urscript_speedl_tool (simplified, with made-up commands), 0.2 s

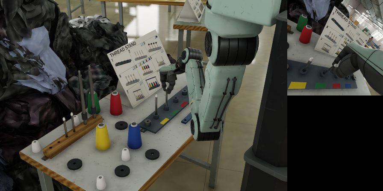R 103 807 1413, -4 100 8, -54 -9 83, 0, tips 20 42 149, 22 68 151, 8 54 76, -13 51 67. Camera 1695, -1 51 86, 100 1 0

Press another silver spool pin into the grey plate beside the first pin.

speedl(in_tool([0.005, 0.008, -0.075, 0.00, 0.00, 0.00]), a=5)
rq_move(255)
set_thumb([0.003, -0.005, 0.002])
set_index([-0.001, 0.006, -0.003])
set_middle([0.000, 0.000, 0.000])
set_ring([0.000, 0.000, 0.000])
